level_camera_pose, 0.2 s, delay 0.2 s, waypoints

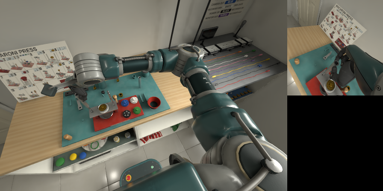R -271 395 263, -17 98 -12, -77 -5 64, 5, tips 17 33 106, 19 59 108, 6 45 63, -10 43 56, -22 42 51. Base. Camera 642, 0 83 56, 100 0 0
R432599316483598488423495564005t500500500i500500500m500500500r500500500l500500500 B500500500

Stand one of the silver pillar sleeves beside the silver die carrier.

R432613316484598488423495564000t500506496i501492495m500499500r500499500l501500500
